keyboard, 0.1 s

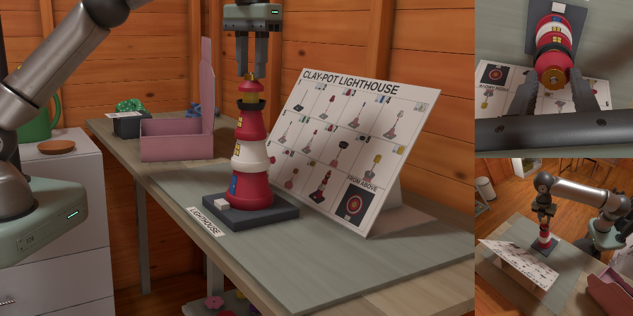R 27 93 878, 0 100 0, -69 0 73, 36. Base. Camera 392, 0 29 96, 100 -1 0

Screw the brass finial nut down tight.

> d1 q11
